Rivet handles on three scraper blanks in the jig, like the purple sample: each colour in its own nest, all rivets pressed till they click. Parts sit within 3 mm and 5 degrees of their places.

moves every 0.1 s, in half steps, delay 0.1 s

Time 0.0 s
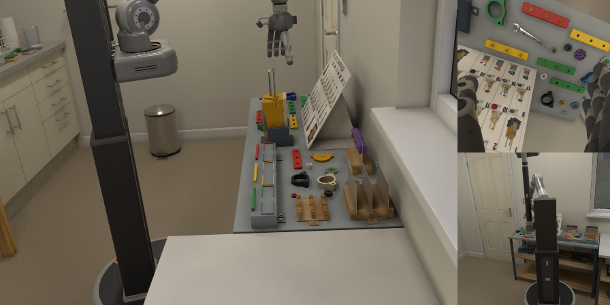C523 R547604738500600500481500598153t500408676i530590678m500590678r470590678e484477689

hold
Ri500503499r500503499
Ri500513494r500513494
Ri500520490r500520490
Ri500527483r500527483
Ri500521485r500521485
Ri500513489r500513489
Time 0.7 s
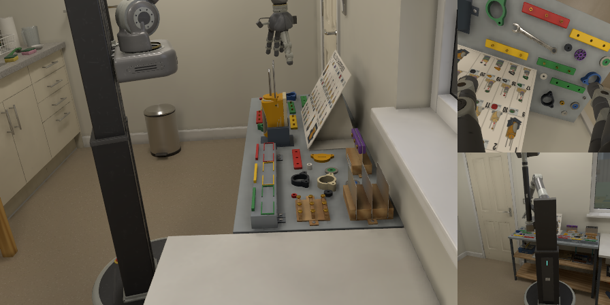C523 R547604738500600500481500598153t500407676i530610668m500590678r470610668e484477689

Ri500507494r500507494
hold
Rt500501500m500499500
R502506506500496500500t500509500m500491500
R504514513500488500500t500512500m500488500
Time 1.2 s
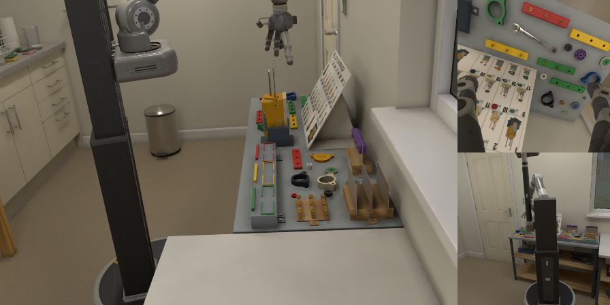C523 R547604738500600500481500598153t500408676i530625657m500590678r470625657e484477689

R509526527500480500500t500511499m500489499
R512536536500472500500t500509499m500490499
R514546544501466502500t500507500m500489500
R515550546503466501500t500507500m500488500
R517552545502466499500t500507500m500488500
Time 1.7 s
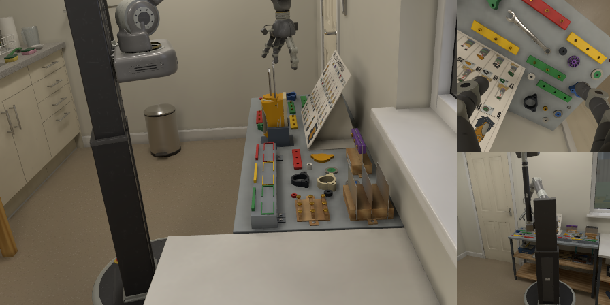C523 R550613747499600500457500590123t500424676i530625657m500569678r470625657e490486693

R515554546502466499500t500507500m500488500
R513548538502466499500t500508500m500488500
R509538527502466499500t500508499m500488500
R506528517502464499500t500509500m500488497
R504524513502464499500t500509500m500488491
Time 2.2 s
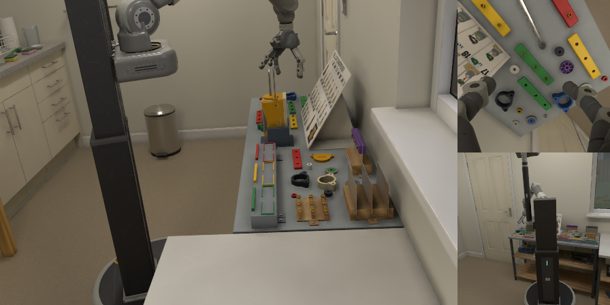C523 R554626757498600500430499571093t500435676i530625657m500551678r470625657e497501699

R504520513502466499500t500510500m500487485
R505518509502466499500t500510500m500488486
R503518508503466501500t500510500m500489491
R502518506501466502500t500510495m500491496
R502516506500466500500t500512489m500494499
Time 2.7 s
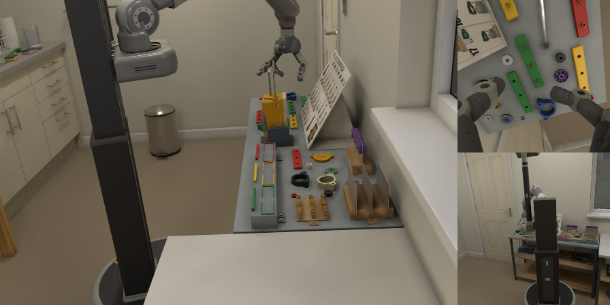C523 R555632760497600501410497543060t500448676i530625657m500530661r470625657e500508699

R502518506500466500500t500512485
R503520508502466499500t500513486
R502524506503468501500t500510491m500499500
R502524506501474502500t500507496
R501524504500482500500t500505500
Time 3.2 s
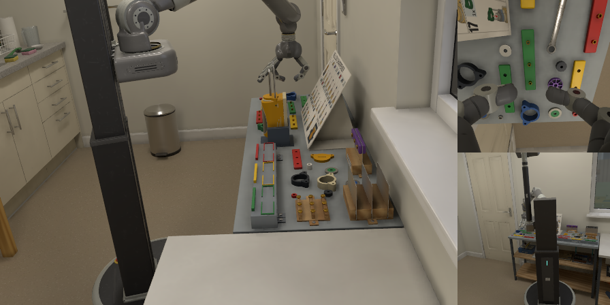C523 R555638762496600500401496512035t500468657i530625657m500526660r470625657e502514699

R501518502t500496504i500499501m500495498r500499501
R500508500500498500500t500503501i500500501m500500501r500500501
Rm500501501
Rm500502501
Rt500502499
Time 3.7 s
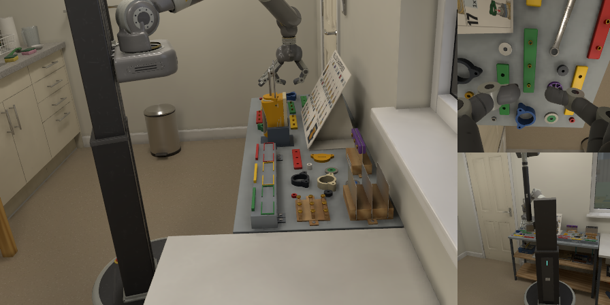C523 R555641762496600500400496506031t500471659i530625657m500525660r470625657e503518700

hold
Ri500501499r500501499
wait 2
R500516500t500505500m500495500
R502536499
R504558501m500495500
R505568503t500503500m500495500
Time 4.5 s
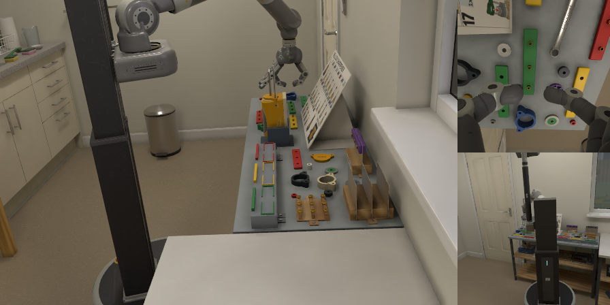C523 R555644762496600500400496506024t500475658i530623659m500522660r470623659e503521701

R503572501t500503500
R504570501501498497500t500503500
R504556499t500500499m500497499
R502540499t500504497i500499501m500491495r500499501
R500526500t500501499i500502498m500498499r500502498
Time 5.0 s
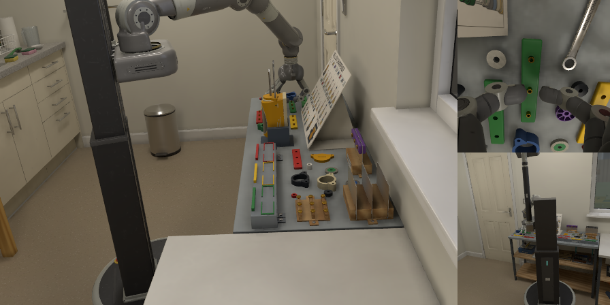C523 R557663763496600500400496506015t500479658i530623659m500517660r470623659e504537704

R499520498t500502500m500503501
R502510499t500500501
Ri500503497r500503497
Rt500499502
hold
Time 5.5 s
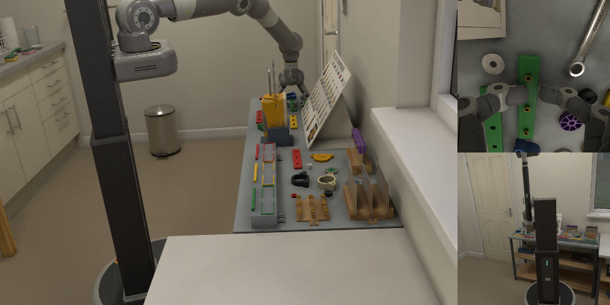C523 R557667763497600500400497506012t500481656i530622659m500516659r470622659e504540704

R497500499
R498482501t500499502
R501466504t500499502
R509466520t500500501
R512484536t500500499
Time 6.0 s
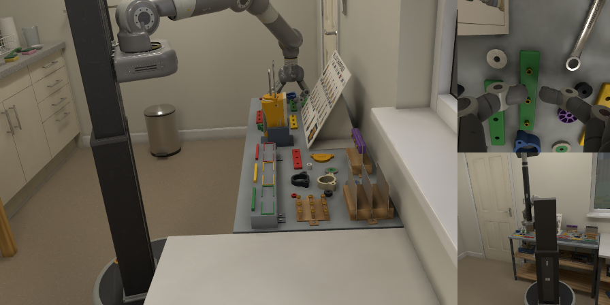C523 R557662764497600500400497506014t500480659i530622659m500517660r470622659e504537704

R512508536
R507526521
R502530508
R501522502
R502512499
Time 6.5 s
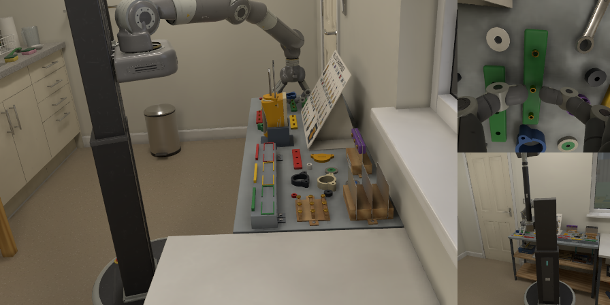C523 R559666770497600500400497505014t500481658i530622659m500517660r470622659e501548709

R502504499
hold
Rt500500501
Rt500503501i500502498m500496501r500502498
Rt500504501
Rt500504500m500495500
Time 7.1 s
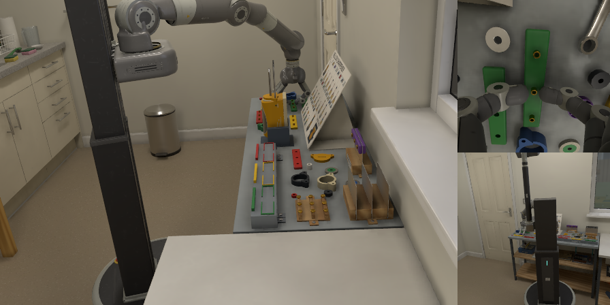C523 R560667770497600500400497505012t500482657i530622659m500516660r470622659e501550709

Rt500504500m500495500
Rt500504500m500500499
Rt500501500
Rt500505496i500501499m500487492r500501499
Rt500512491i500498502m500474483r500498502
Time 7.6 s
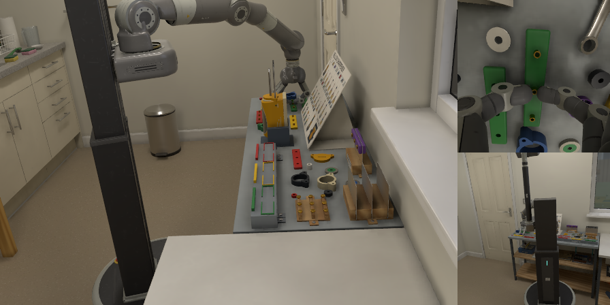C523 R560667770497600500400497505005t500486658i530621660m500514660r470621660e501550709

Rt500518487i500494504m500468477r500494504
R500494500i500493506m500470478r500493506
R501486497500502500500t500519487i500492506m500469477r500492506
R502472487500504500500i500492505r500492505
R503460472500506500500i500492505r500492505
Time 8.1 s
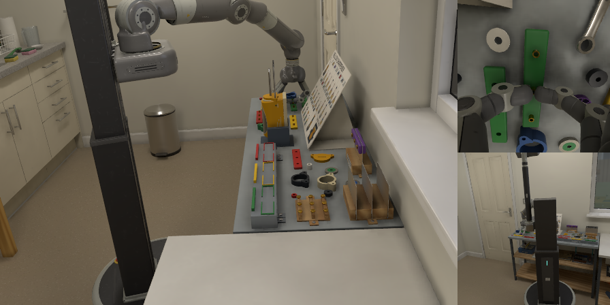C523 R559665770497600500400497507002t500486657i530612667m500511659r470612667e501548708

R508448449500512500500i500493504r500493504
R510442429501518502500i500492504r500492504
R510442417501522502500
R510444410501522502500i500494503r500494503
R512446410499522503500i500494503r500494503
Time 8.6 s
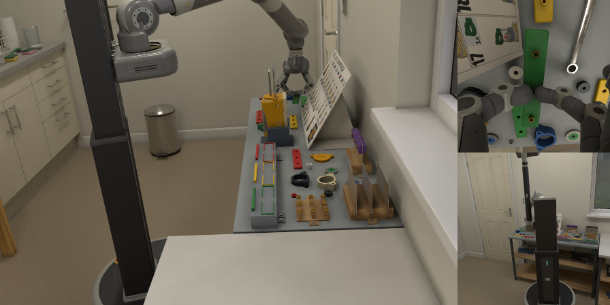C523 R562651752497600501402497522002t500486657i530600674m500511660r470600674e507526697

R512448410498522501500
R512450410498522501500
R512452410501522502500
R513454405501524502500
R513454405498526501500
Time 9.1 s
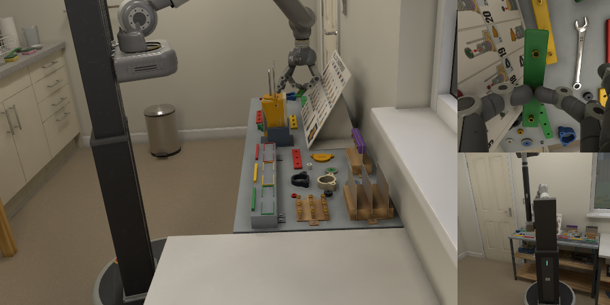C523 R565637727497600502409497542002t500486657i530595676m500511660r470595676e508506680

R511454406498528501500
R509458405499528503500
R508462403499530503500
R508464403500534500500
R504466404500538500500
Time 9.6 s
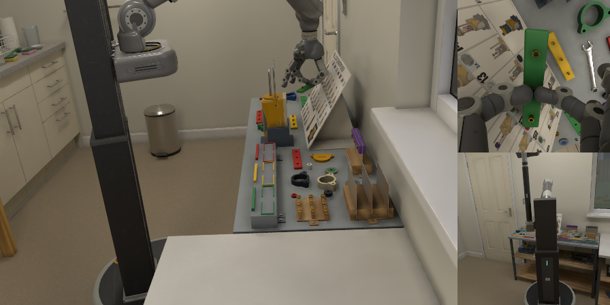C523 R568625700498600502425497566002t500486657i530595676m500511660r470595676e504492665

R503468400498540501500
R502472398499544503500e481470466
R500476399501546502500
R498478398500550500500
R495482396498554501500
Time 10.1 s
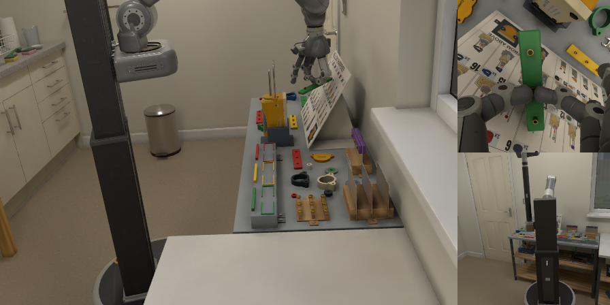C523 R569618675499600503454496589001t500486657i530595676m500511660r470595676e499483653

R495488396498556501500
R493492397499560503500
R489496396499562503500
R485498397500560500500
R478502400499558498500
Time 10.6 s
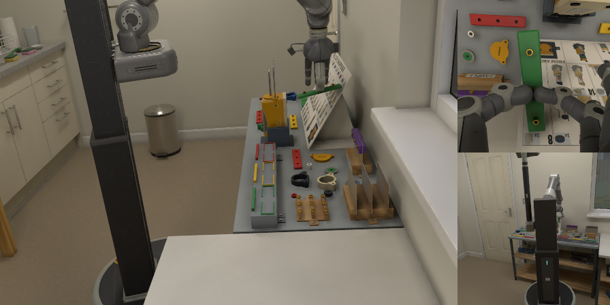C523 R567615643500600503515497599001t500486658i530595676m500510660r470595676e495479644

R471508400498556501500
R467512401498552501500
R462516405500550500500
R457516407500546500500
R453520408498544501500t500520485i500499500m500470478r500499500
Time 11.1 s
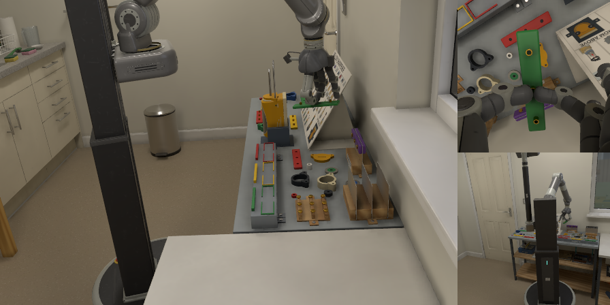C523 R558618616502600503562497578001t500486658i530595676m500510660r470595676e492477635

R452524411498540501500
R447526414500538500500
R443526418500536500500e493506465
R441526418500532500500e494510464
R441530423500530500500
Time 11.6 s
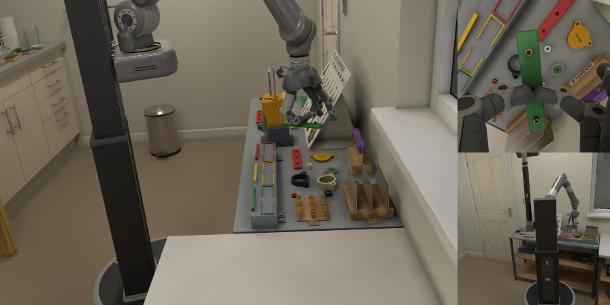C523 R544625591502600502587497549001t500486658i530594676m500510660r470594676e490479625

R438532421498530501500
R435534424498528501500
R436534426499526498500
R436534426499526498500
R435534424500526500500
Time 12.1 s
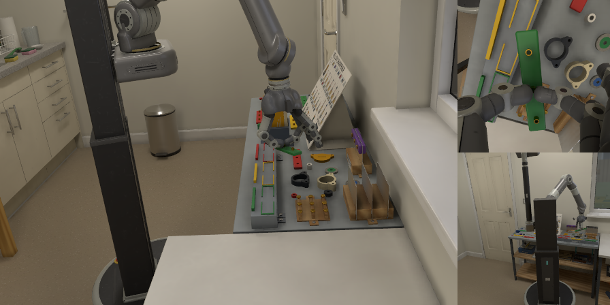C523 R526634570503600501597497524001t500486658i530594676m500510660r470594676e487483612

R436534426498526501500
R436536428498526501500
R437536430500526500500
R443536435500524500500
R457530451500518500500
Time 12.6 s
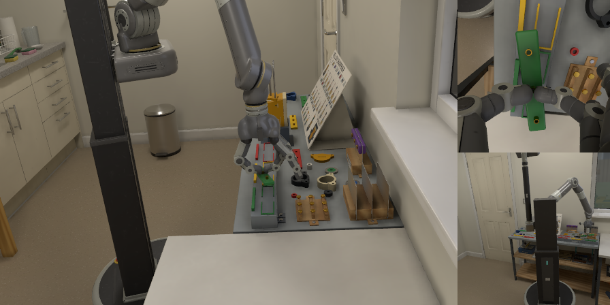C523 R509644549503600500600497498001t500486658i530594676m500510660r470594676e482490597

R474522471498510501500
R487512487
hold
R502498499499500498500
hold
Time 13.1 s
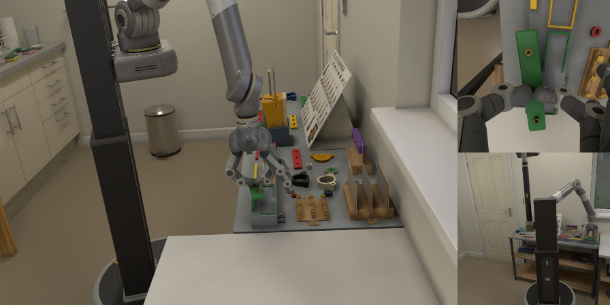C523 R504649543502600500600498492001t500486658i530594676m500510660r470594676e480495590

hold
R508504497504506501500
R517508494510510499500
R520512491512512498500
R522514491512512498500
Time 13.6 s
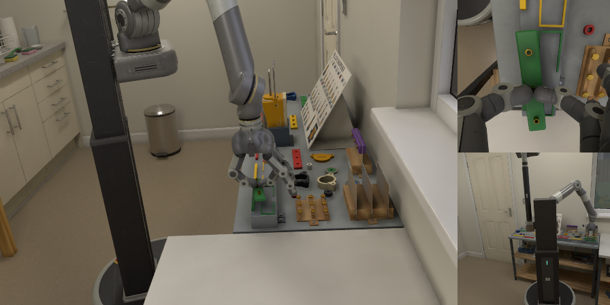C523 R506649543503600503599497488001t500486658i530594676m500510660r470594676e480497589

R524514490511512496500
R523514492511512496500
R515516493509510497500
R508518498
R503514501502502499500
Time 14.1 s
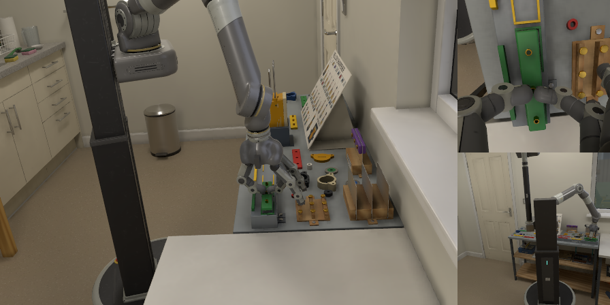C523 R512654540506599514597497476001t500486658i530594676m500510660r470594676e481506584

R501508502
R500504500
R500504500
R500506500
hold
hold
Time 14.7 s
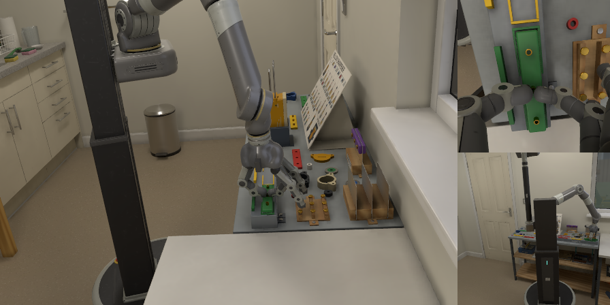C523 R512656541507599514597497475001t500486658i530594676m500510660r470594676e481508583

hold
hold
R499506503
R499506503500498500500
hold
hold
hold
R499506504
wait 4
R497506505
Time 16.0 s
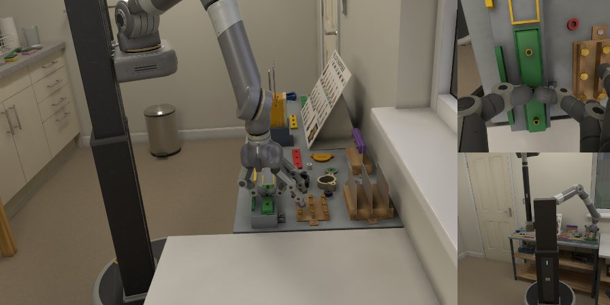C523 R512656541507599514597497476001t500486658i530594676m500510660r470594676e481508583

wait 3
Rt500516489m500477485
Rt500506497m500491496
Rt500499500m500501500
Rt500498500m500502500
Rt500496500m500504500
Rt500495500m500504500
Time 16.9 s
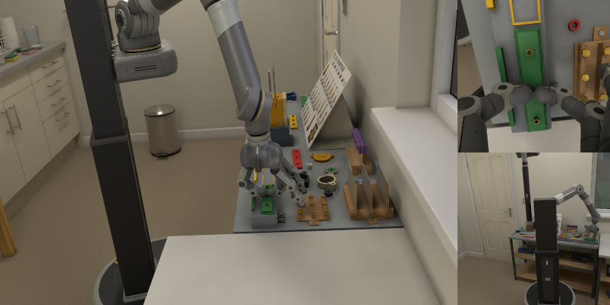C523 R512656541507599514597497476002t500486658i530594676m500511660r470594676e481508583

Rt500494500i500514493m500507500r500514493
Ri500517491m500505500r500517491
Ri500517490m500503500r500517490
Ri500516489r500516489
R500496500i500513490r500513490
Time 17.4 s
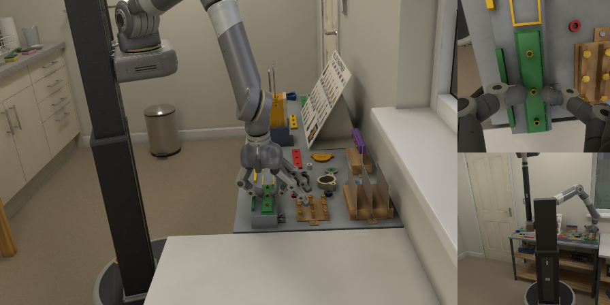C523 R512657542507599514597497476016t500480657i530608669m500518660r470608669e481508583

R500486500t500500501i500510492r500509492
R501474502t500501500r500505495e504480513
R502464514t500503499i500501499m500496498r500501499
R504456530500498500500t500501500i500501499m500499500r500502499
R502446552t500503499i500498501m500495498r500500501
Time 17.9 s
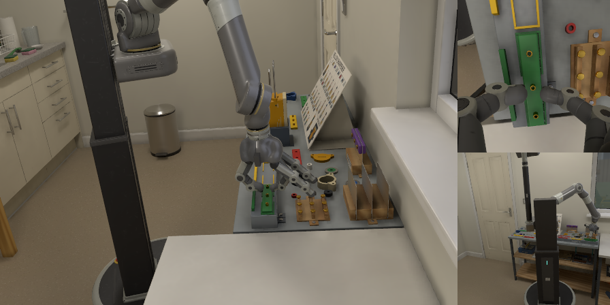C523 R512651543507599514597497476015t500480658i530624658m500518660r470623657e481503585

R505438572498498501500t500505497i500493506m500492496r500494505
R509436584t500500501i500502499m500501501r500499500
R508438588499498503500r500502498
R508440588t500498502
R508440588501498502500
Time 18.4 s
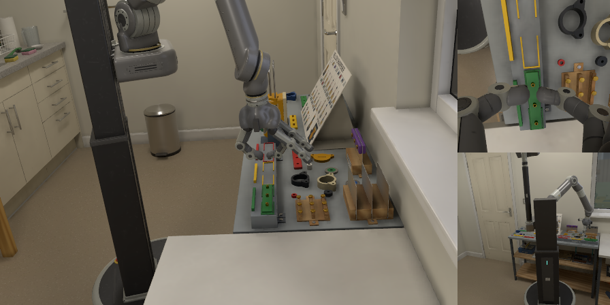C523 R513635562507599512597496478010t500482657i530624658m500515659r470622658e480484600

R509440590
R509442590498498501500
R507446592
R508448594501498502500
R508450594501496502500
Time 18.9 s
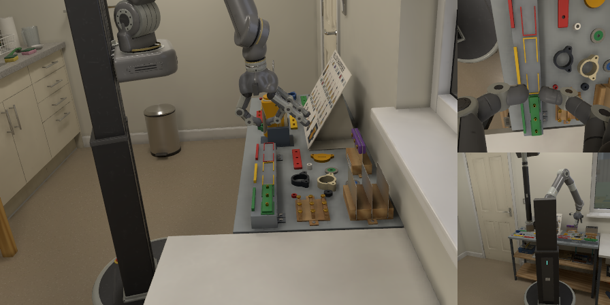C523 R515620585506599510598496479013t500481658i530624658m500517660r470625657e475467620

R510452594
R508454596498498501500
R509458598
R510460600499498503500
R509460598499496503500
